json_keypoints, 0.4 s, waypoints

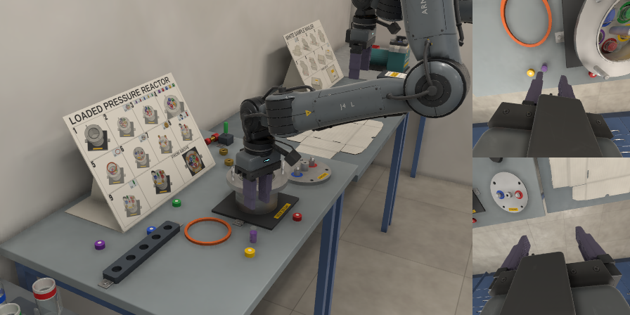R 200 -270 1100, 0 0 -100, 0 -100 0, 94. L 265 262 922, 0 0 -100, -36 -93 0, 34. Base. Camera -163 1183 1510, 42 -80 -43, -88 -47 1
{"right": {"points": [200.1, -269.8, 1219.9, 200.1, -212.7, 1100.0, 200.1, -326.7, 1099.9]}, "left": {"points": [264.3, 261.7, 1042.0, 255.1, 237.1, 921.9, 274.3, 287.1, 922.1]}, "base": [0.0, 0.0, 0.000]}

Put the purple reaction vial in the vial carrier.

{"right": {"points": [200.4, -270.3, 1219.9, 200.4, -213.3, 1099.9, 200.4, -327.3, 1099.9]}, "left": {"points": [259.1, 278.2, 1010.1, 245.9, 255.3, 890.1, 273.3, 301.3, 890.2]}}
